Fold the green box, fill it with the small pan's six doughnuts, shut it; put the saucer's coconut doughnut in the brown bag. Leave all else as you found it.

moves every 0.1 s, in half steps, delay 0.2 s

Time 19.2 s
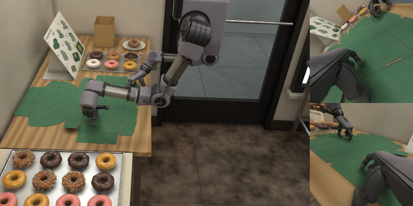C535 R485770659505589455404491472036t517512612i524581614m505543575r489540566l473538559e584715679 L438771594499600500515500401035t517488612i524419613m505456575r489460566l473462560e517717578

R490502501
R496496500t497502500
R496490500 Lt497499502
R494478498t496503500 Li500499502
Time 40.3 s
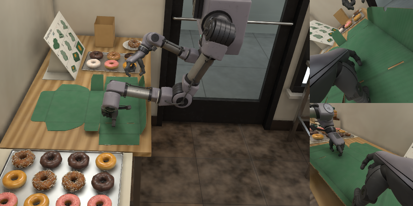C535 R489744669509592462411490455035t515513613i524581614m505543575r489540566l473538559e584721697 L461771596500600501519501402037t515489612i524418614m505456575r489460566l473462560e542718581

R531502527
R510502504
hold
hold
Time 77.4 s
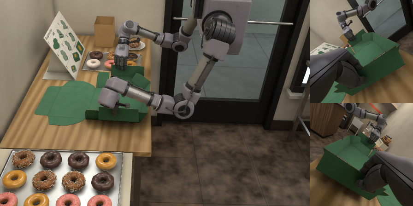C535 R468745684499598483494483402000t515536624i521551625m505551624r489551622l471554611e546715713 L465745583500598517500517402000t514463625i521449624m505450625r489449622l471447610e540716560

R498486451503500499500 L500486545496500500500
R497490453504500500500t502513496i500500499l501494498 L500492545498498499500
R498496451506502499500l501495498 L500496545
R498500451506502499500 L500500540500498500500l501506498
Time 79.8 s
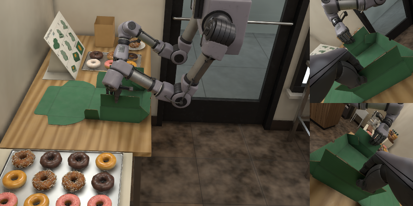C535 R468738671492600498494497400000t515538624i521551624m505552625r489552623l471552609e544719689 L466739596492599510499510401000t515462625i521449624m505448626r489448622l471450609e541717577

R504514538522500514500l500501500 L502516459485498516500l502503499
R503522533529500511500 L502524463480498513500m500504498l501502499
R503530525531500508500 L500530467474500507500r500503498l501500500
R502534520533500504500 L501538477473500504500
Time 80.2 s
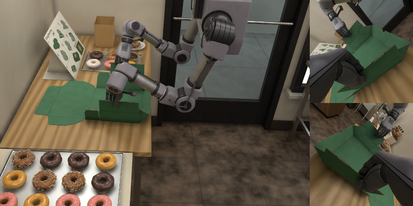C535 R469740680482598513493512401000t515538624i521551624m505552625r489550622l471553609e548720689 L465741586481598499499499400000t515461625i521449624m505448626r489449622l472452609e545719574

R502538515533500500500 L501542484473500502500
R502534508529498499500 L501538491476500501500
R502528504524498499500r500498499l500501500 L502534497478500500500r500502499l501502499
R502518501514500500500 L502524501486500500500
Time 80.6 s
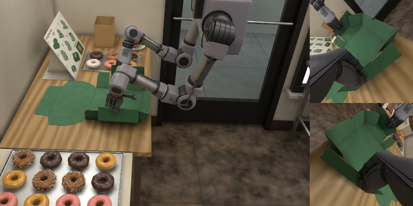C535 R469747684480592534493533406000t515538624i521551624m505551625r489550622l471553609e550720676 L465749581479596481499480402000t515462625i521449624m505449626r489449621l471451609e546719581

hold
hold
hold
R500494507481500497500t501506498i500498499m500498499r500499499 L500496496518498497500t501492497i500501499m500502499r500501500l500501500
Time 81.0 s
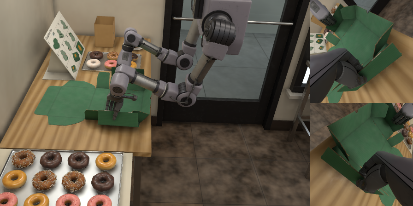C535 R469749684481590540493539408000t514538624i521551624m505551625r489551622l471554609e550720673 L465752580478594474499474404000t515462625i521449624m505449626r489449621l471451609e547719585

R500484514462502497500t500501500i500499500m500499500r500499500 L499488487535498494500t500499500i500501500m500501500r500501500l500501500
R501478517456502495500t500499500i500501500m500501500r500501500 L498482485539498491500t500501500i500499500m500499500r500499500l500499500
R500478514458500495500r500501500 L500480486536498492500l500499500
R500480514464500494500l500501500 L500482486532500494500i500499500m500499500
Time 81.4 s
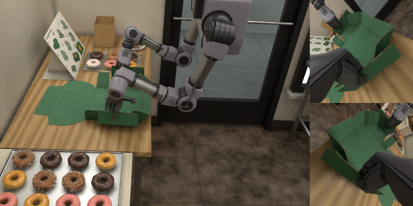C535 R469747686483596520493519402000t514536624i521551625m505551625r489551622l471554609e550721690 L465750578482598492499492400000t515464625i521449624m505448626r489449622l472451609e546719570

R500482514468502494500 L499482487528500494500
R500482514472500496500t500498500i500503500m500503500r500503500l499503500 L499482487524500492500t500501500i500497500m500497500r500497500l499497500
R499478516472500496500t500499500i500502500m500502500r500502500l500502500 L499480487523502493500i500498500m500498500r500498500l500498500
R499468516475500494500t500496500i501505500m500505500r500505500l499505500 L498472485519502493500t500504499i500495500m500495499r500495500l499495500
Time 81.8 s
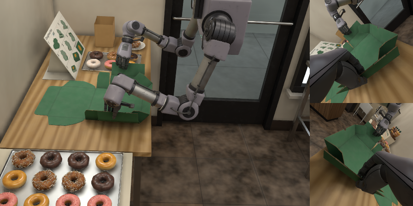C535 R469743688487599497494496400003t514535624i521553625m505553625r489552622l470555609e551717712 L465745576487598512499512401002t515464625i521447624m505447626r489447622l471450609e545717554

R499460516484500492500t501498500 L498464485515500491500t500500499i500498501m500497500l499495500
R498450515488500492500t501495500i501507500m500507500r499508500l499506500 L496456483511502490500t500503500i500494501m500495500r499494500l498491500
R496448514491500492500t500498501i500504501m500504501r500505500l499503500 L497452486508502491500t500501500i500496501m500497500r500496500l499494500
R489464502495500492500t500495501i501506501m500506501r499507500l499505501 L497462508507498493500t500505500i501493500m500495500r499494500l499493500
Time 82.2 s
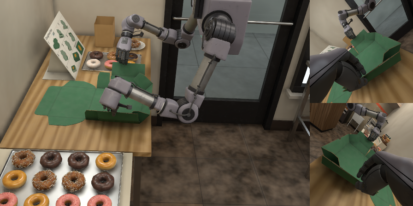C535 R470734690492598484493483402012t515532624i521558624m505558625r488558622l469560609e550710725 L465738573493597524499524403009t515466624i521443625m505442625r488442621l470443609e543713545

R482480491500498493500t500497500i500503500m500503500r500503500 L498472529505496496500t500501500i500498500m500499500r500499500l500498500
R479490482503498492500t500495500i501506500m500506500r499506500l499505500 L499480542504496498500t500503500i500496500m500496500r500496500l499496500
R476494482504500493500t500499500i500501500m500501500r500501500l500501500 L499482547504494498500i500498500m500498500r500498500
R475494479505500496500t500497500i500503500m500503500r500503500l499503500 L499482549504494498500t500505500i500495500m500495500r500495500l499495500
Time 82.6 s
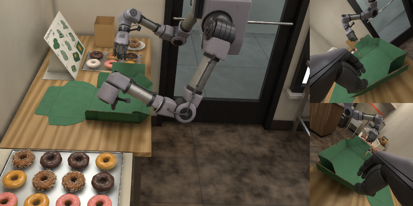C535 R466729689498598483493483402022t515527625i522564625m505564625r488564622l468565610e542709723 L465731578496596527502527404016t515469624i522437625m505438625r488438621l469437609e540713546

R475494479505500496500 L500482548504494498500t500502500i500499500m500499500r500499500l500499500
R477494481505500496500t500495500i500505500m500505500r500505500l499505500 L500482548506494499500t500504500i500496500m500496500r500496500l499496500
R477496481505500496500t500498500i500502500m500501500r500502500l500501500 L499482549506494499500t500501500i500499500m500499500r500499500l500499500
R477496481505500496500t500496500i500504500m500504500r500504500l499503500 L499482549504494498500t500505500i500495500m500495500r500495500l499495500
